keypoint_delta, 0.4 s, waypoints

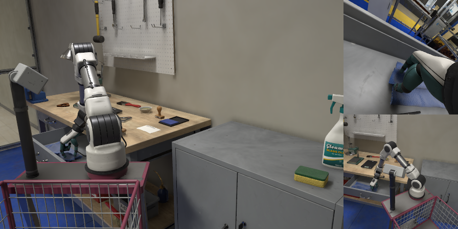R -579 645 1519, 1 100 0, -94 1 -34, 23, tips 15 21 124, 15 73 125, 7 44 74, -10 40 66. Camera 684, -1 28 96, 100 3 0

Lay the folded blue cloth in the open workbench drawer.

R500516500496500498504500501t500500500i500500500m500500500r500500500
